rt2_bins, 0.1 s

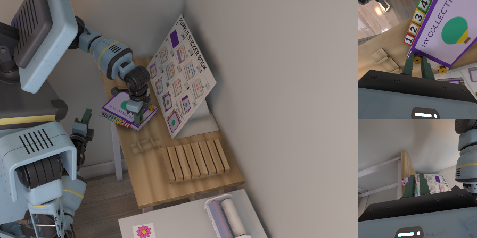R 341 108 889, 67 74 3, 5 -8 100, 12. L 503 8 865, 1 0 -100, 80 60 1, 20. Base. Camera -68 -1040 2154, 40 55 -73, 83 -55 4

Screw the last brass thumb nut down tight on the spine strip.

0 128 128 128 128 128 128 227 128 128 128 127 127 129 229 128 128 128
